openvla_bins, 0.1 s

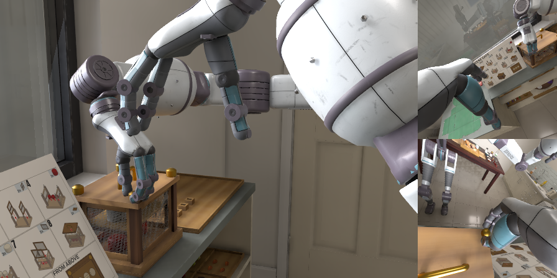R -159 109 1092, -4 97 24, 67 20 -71, 22, tips 21 37 153, 33 80 154, 9 79 155. L -27 -21 676, 0 98 22, 94 7 -32, 119, tips 21 14 152, 30 -130 154, 6 -130 154. Base. Camera 543, 0 -97 -23

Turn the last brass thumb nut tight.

128 128 128 128 141 131 34 128 127 128 128 127 128 128 127 128 128 128 128 128 128 128 255 128 128 128 128 128 128 128 128 128 128 128 128
